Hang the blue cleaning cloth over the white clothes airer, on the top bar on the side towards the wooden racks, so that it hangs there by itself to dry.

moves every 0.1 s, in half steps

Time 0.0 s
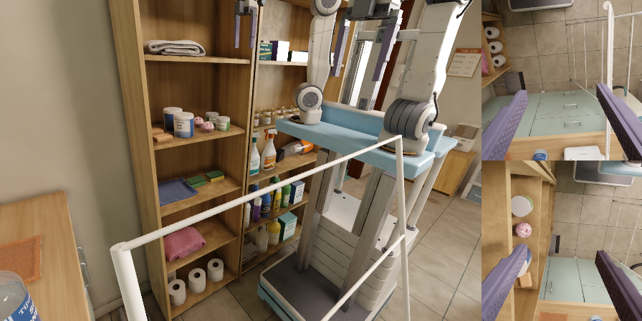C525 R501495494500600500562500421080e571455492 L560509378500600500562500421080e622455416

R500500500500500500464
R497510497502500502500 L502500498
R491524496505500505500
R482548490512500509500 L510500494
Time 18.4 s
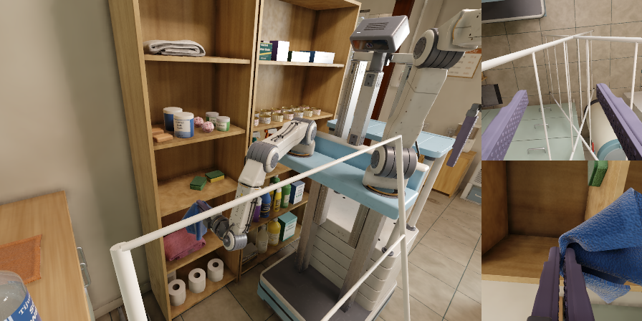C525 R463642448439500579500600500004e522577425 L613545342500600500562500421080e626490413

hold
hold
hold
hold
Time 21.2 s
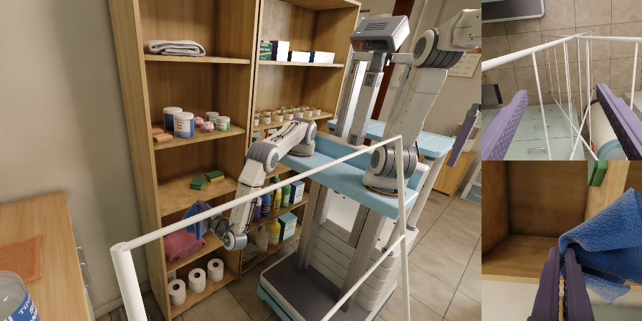C525 R463642448439500579500600500004e522577425 L613545342500600500562500421080e626490413

hold
hold
hold
hold
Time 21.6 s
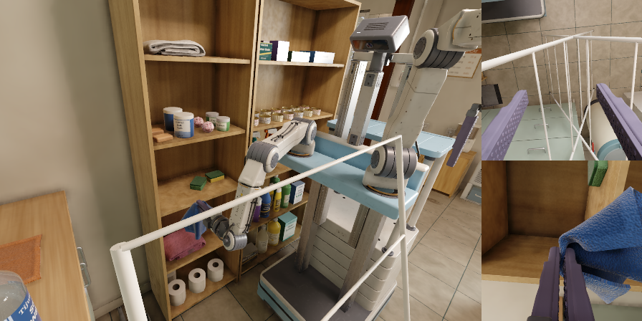C525 R463642448439500579500600500004e522577425 L613545342500600500562500421080e626490413

hold
R497492497498498500500
R495486493495494497500
R491476486490492492500
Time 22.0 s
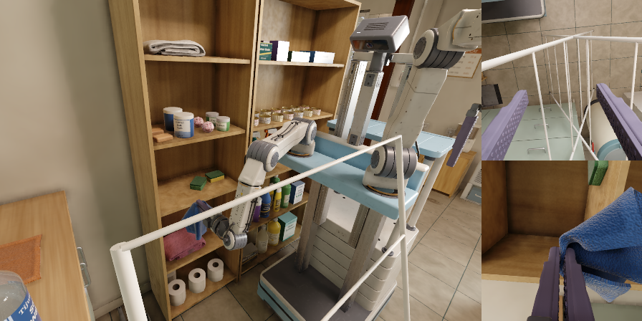C525 R463642447438501578500600499004e522575425 L613545342500600500562500421080e626490413

R488470481486490489500
R485462476483488484500
R484456472482486482500
R481450463478482479500
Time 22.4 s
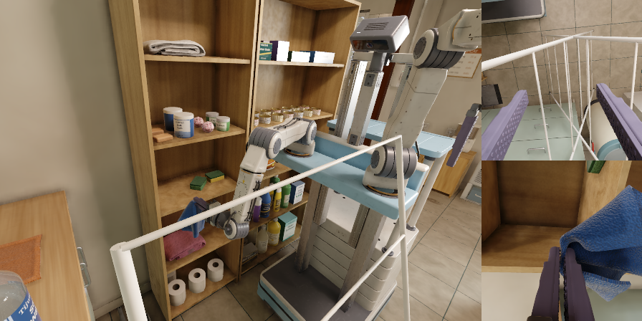C525 R461636444433513573509599490004e523563425 L613545342500600500562500421080e626490413

R481446455477478476500
R482444443475474474500
R482440435475470472500
R484440425477466472500
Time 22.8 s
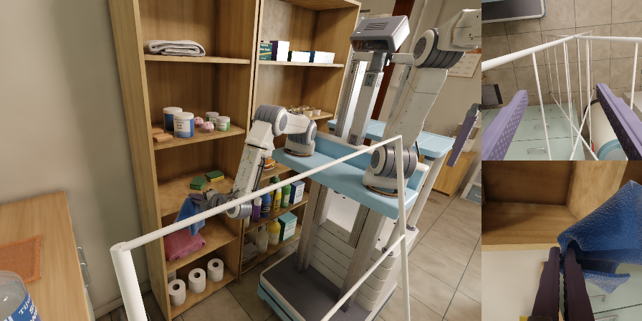C525 R458627435427532561525595480004e526544428 L613545342500600500562500421080e626490413

R485438421479462473500
R488438415483460474500
R489436412487458477500
R494436408490456479500
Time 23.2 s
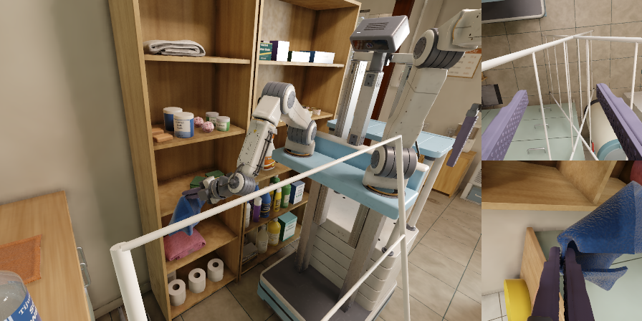C525 R455617422422549540543587478004e531529434 L613545342500600500562500421080e626490413

R494434407492452482500
R498432407495450485500
R498428407496450489500
R502426408498450491500
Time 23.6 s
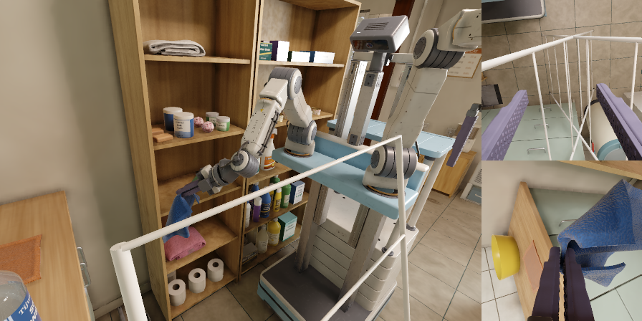C525 R455606406419557516556582489004e535519440 L613545342500600500562500421080e626490413

R504424407499450496500
R506422407498450498500
R509420406500450500500
R512416406499450504500
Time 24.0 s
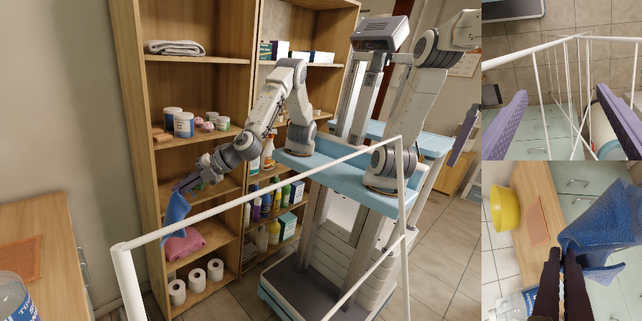C525 R456593391419559493559581504004e539512445 L613545342500600500562500421080e626490413

R516414407499450506500
R520410408496450509500
R523406407496450509500
R527402408495450513500
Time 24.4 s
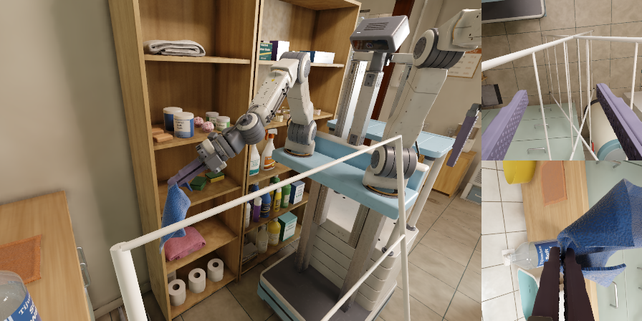C525 R459579376422555470552583519004e543508449 L613545342500600500562500421080e626490413

R531398406493452515500
R536396410490452516500
R542392411488452516500
R548390412488454516500
